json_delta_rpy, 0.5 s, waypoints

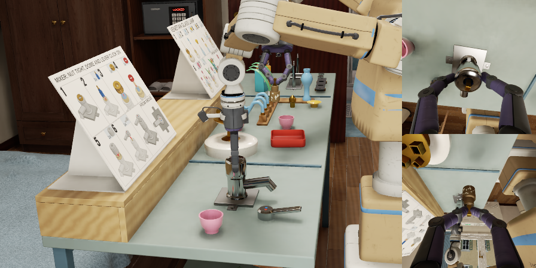R 339 -164 242, 0 58 -82, -100 0 0, 1, tips 0 -9 145, 0 9 146. L 405 143 99, 0 -1 -100, 19 -98 1, 45, tips 0 29 145, 0 -32 146. Base. Camera 150 1428 589, 24 -92 -30, -97 -24 -5

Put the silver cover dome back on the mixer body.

{"right": {"position": {"x": -0.2, "y": 0.1, "z": 0.1}, "grip": 0.00, "thumb": {"thumb_x": 0.0, "thumb_y": 29.9, "thumb_z": -19.9}, "index": {"index_x": 0.0, "index_y": -45.1, "index_z": -37.0}}, "left": {"position": {"x": 0.4, "y": 0.0, "z": 11.3}, "rotation": {"roll": -0.1, "pitch": -0.1, "yaw": 0.1}, "grip": 0.46, "thumb": {"thumb_x": 0.0, "thumb_y": 9.2, "thumb_z": 0.5}, "index": {"index_x": 0.0, "index_y": -8.0, "index_z": 0.5}}, "base": {"forward": 0.0, "left": 0.2, "turn_left": 0.0}}
